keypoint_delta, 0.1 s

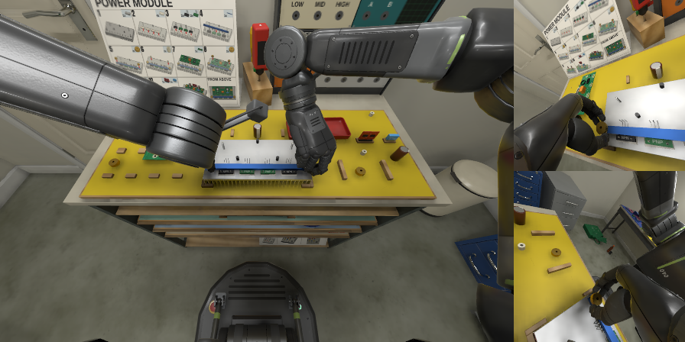R 122 332 236, 0 100 0, 51 0 -86, 20, tips 15 29 125, 24 64 126, 7 64 126, -10 40 66, -21 39 59. L -117 332 236, 0 100 0, 52 0 -85, 22, tips 15 -29 124, 24 -66 125, 7 -66 125, -10 -40 66, -21 -39 59. Base. Head 0 45. Camera 410, 0 84 54, 100 0 0

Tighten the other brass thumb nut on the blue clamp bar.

R500500500511500487488500512t500500499i499493500m500495499r500500500l499500500 L500500500493500502508500498t500497500i500503500m500501500r500500500l501500500 B500500500
